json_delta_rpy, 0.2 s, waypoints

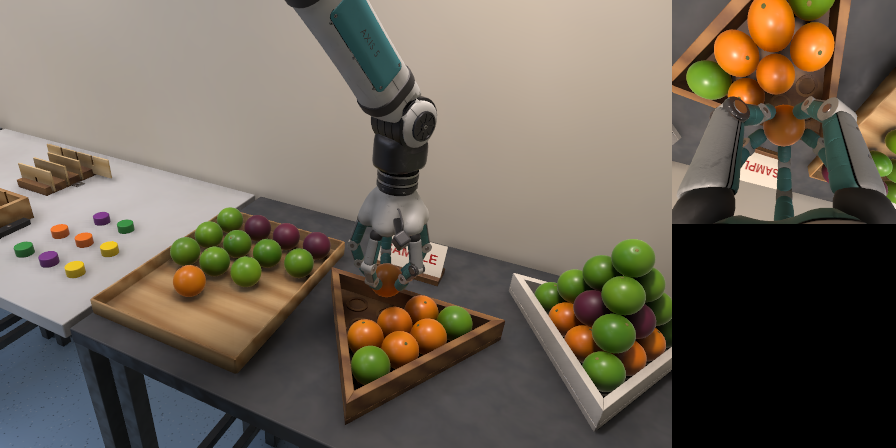R 691 -22 947, 0 0 -100, 8 100 0, 45, tips 0 -30 147, 29 -9 146, 18 25 147, -17 25 146, -29 -9 146. Base. Camera 194 -467 1404, 57 66 -49, 77 -64 4

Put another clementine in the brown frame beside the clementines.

{"arm": {"position": {"x": 2.0, "y": -2.9, "z": -5.0}, "rotation": {"roll": -0.2, "pitch": -0.2, "yaw": 0.0}, "grip": 0.19, "thumb": {"thumb_x": 0.0, "thumb_y": 11.9, "thumb_z": -4.5}, "index": {"index_x": -15.1, "index_y": 5.8, "index_z": -7.0}, "middle": {"middle_x": -9.0, "middle_y": -15.0, "middle_z": -7.0}, "ring": {"ring_x": 8.2, "ring_y": -12.4, "ring_z": -6.7}, "little": {"little_x": 15.0, "little_y": 4.1, "little_z": -6.1}}, "base": {"forward": -0.2, "left": 0.1, "turn_left": 0.0}}
